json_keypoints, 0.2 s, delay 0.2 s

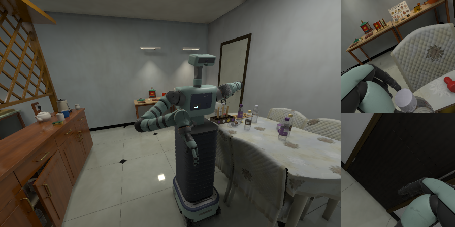R 466 -275 279, -1 0 -100, 100 0 -1, 81, tips 13 -10 103, 18 89 104, 3 90 105. L -435 653 237, -10 29 -95, 97 24 -3, 27, tips 12 -12 104, 13 -66 105, 6 -37 62. Base. Camera 932 -512 675, -91 27 -31, 30 95 -4
{"right": {"points": [466.8, -275.0, 398.6, 415.9, -275.0, 278.9, 516.5, -275.1, 278.4], "thumb": [12.6, -10.3, 103.3], "index": [17.8, 89.0, 104.3], "middle": [3.4, 89.6, 105.3]}, "left": {"points": [-423.3, 618.4, 351.3, -412.0, 658.5, 236.3, -457.7, 647.0, 237.5], "thumb": [12.1, -11.7, 104.3], "index": [13.0, -66.0, 105.2], "middle": [5.5, -36.9, 61.7]}, "base": [0.0, 0.0, 0.000]}

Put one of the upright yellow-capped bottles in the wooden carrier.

{"right": {"points": [467.1, -274.9, 398.5, 416.1, -274.9, 278.8, 516.7, -275.0, 278.3]}, "left": {"points": [-421.1, 619.5, 397.2, -409.7, 659.5, 282.2, -455.7, 648.0, 283.3], "thumb": [12.2, -11.5, 104.3], "index": [13.0, -67.1, 105.3], "middle": [5.5, -36.6, 61.2]}, "base": [-0.1, -0.1, 0.000]}
